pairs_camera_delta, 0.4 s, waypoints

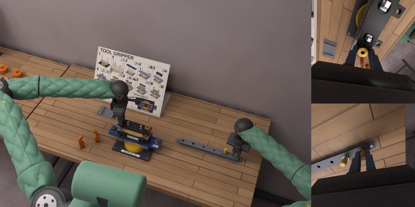R 397 249 1837, -1 67 74, 87 37 -33, 14. L -165 79 1818, -1 67 74, -18 73 -66, 31. Base. Camera 1566, 0 -68 -74

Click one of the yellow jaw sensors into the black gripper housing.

R: position x=+0 y=-7 z=-7 grip=-14 | L: position x=+0 y=+0 z=+0 rotation rx=+0.1 ry=-34.4 rz=-38.0 | base forward=+0 left=+0 turn_left=+0.0
